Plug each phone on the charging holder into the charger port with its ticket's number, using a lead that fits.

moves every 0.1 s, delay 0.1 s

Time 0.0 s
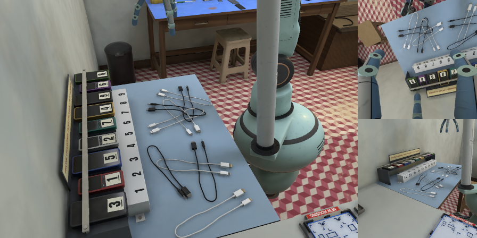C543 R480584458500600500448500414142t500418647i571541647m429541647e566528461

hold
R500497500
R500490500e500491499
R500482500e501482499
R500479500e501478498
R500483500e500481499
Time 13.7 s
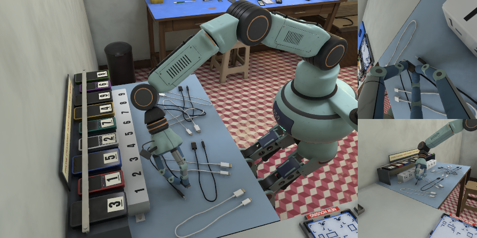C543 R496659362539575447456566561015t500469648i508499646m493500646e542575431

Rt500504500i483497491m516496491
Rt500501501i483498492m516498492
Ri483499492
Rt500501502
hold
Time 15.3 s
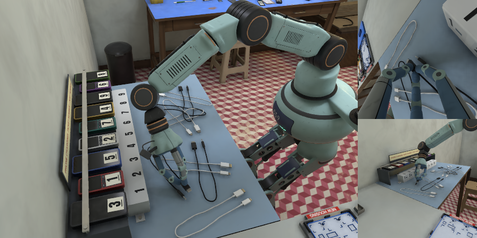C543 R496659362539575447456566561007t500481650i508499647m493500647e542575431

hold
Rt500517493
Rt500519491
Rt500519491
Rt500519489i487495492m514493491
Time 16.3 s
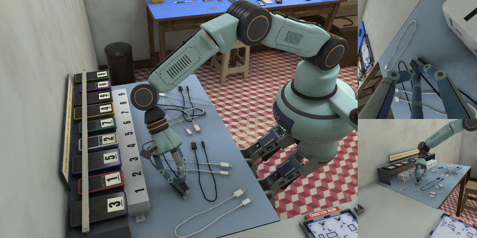C543 R496659362539575447456566561000t500498643i509502648m493502647e542575431

Ri488495493
Rt500496502
Ri488496493
Rt500501502i495503500m504500500
Rt500499500i493502497m506500497
Rt500499500
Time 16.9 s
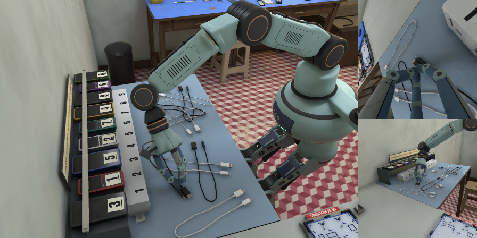C543 R496659362539575447456566561000t500495645i510500648m492502648e542575431

Rt500499500i491499496m508497496
hold
Rt500499501
Rt500499500
Ri491500496m507498496
hold
R500501500501500501500i492500496
R502505498504500503500i492500497
R503508496507500505500t500498501
R504510495509500506500
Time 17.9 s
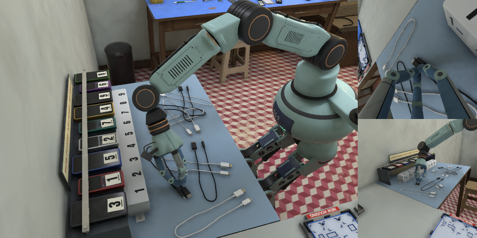C543 R497660361537578450454562563000t500496644i510502648m492504648e542574430

R504510496509500506500i493500497
R502506498506500504500
R500502499502500502500m506499497
Rt500498500
hold
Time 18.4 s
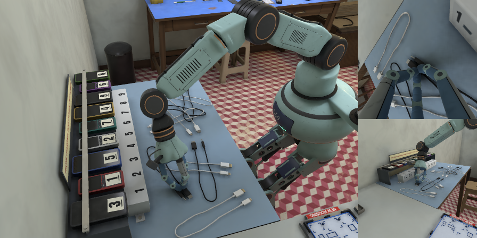C543 R498664360531585458450552569000t500495644i509502648m492504648e545572427

hold
Rt500494502i498503499m501501499
Rt500481504i511511501m488509501
Rt500471502i522517500m477515500
Rt500473501i524515500m476514500
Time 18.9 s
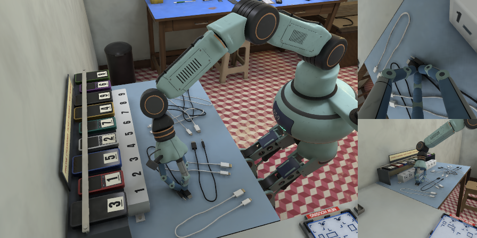C543 R498664360531585458450552569014t500483646i512508647m488508647e545572427

Rt500484500i521512500m480512500
Rt500494500i516510500m485509500
Ri512508500m488508500
Rt500501500i509507500
hold
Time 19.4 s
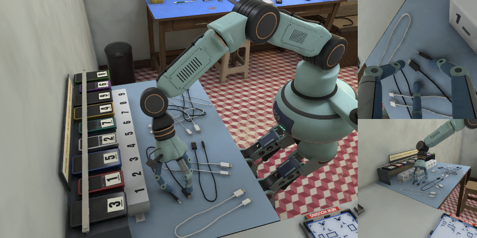C543 R498663360531585458450552569059t500462646i533517645m467517645e545571427

hold
R501503500502500501500i504505502m496505502
R501501500504500503500t500501500i502505502
R501499500506500504500m497505502
R500498499508500505500i500504501m499504501
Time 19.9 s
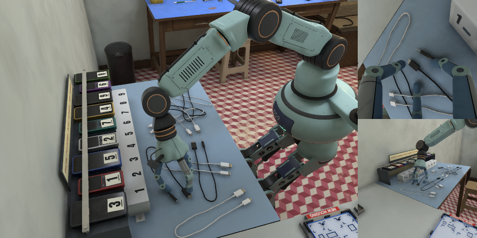C543 R498663360528588461448548571062t500464646i536520646m465519646e546570426

R500494499509500506500i499502501m500503501
R501490499510500507500i497499501m503499501
R501487499510500507500i496496500m504496500
R501485499510500507500
R500488499507500505500m503497499
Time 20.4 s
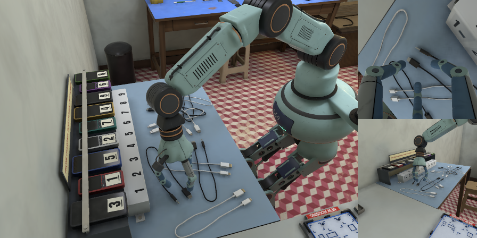C543 R498658360517596476444529577060t500464646i533520647m467520647e551566423

hold
R500499500i499499500
hold
hold
R501502499503499502500
R501504498508499505500
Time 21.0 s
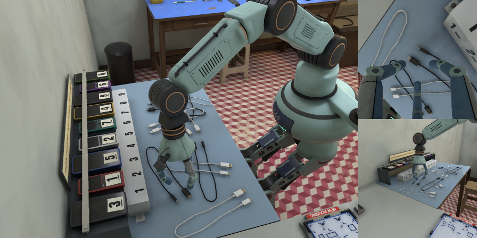C543 R498656360514597480443524579056t500464646i531518647m469518646e553564422

R502505496511500507500
R502505496511500508500
R502505497511499508500
R502505497511499508500
R501504498508500506500
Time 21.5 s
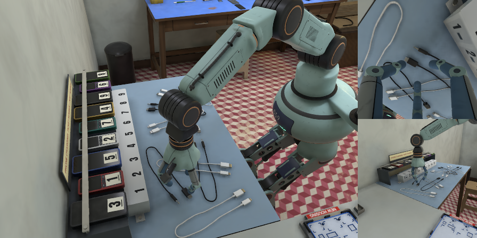C543 R498658359502600498440503580056t500464646i531518647m469518646e556565416

hold
hold
Rt500498500i497498500m503498500
Ri496497502m504497502
Ri496497501m504497501
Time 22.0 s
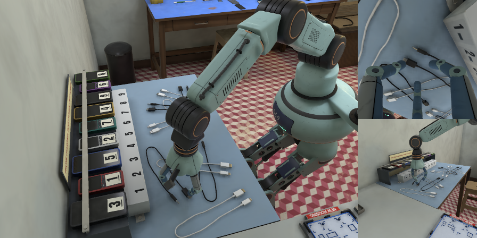C543 R498659359496600505441494580056t500464646i531518647m469518646e558566414

Ri496497501m505497501
Ri495498501m505498501
Ri495498501m505498501
Ri495497501m505497501
Ri494496499m505497500
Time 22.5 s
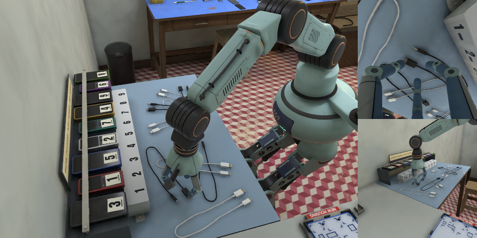C543 R498659359496600505440494580047t500462646i524514649m476514649e558566414

Ri493496499m506496500
Ri493496498m507496499
Ri493496499m507496499
Ri493496498m508496498
R500501500i495497499
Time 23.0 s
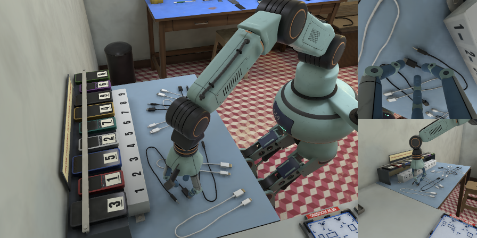C543 R498659359496600505440494580033t500462646i515509648m485509648e558566414

R500505500500501500500m503498499
R500509500500502499500
R500509500
R500508500
R501506500
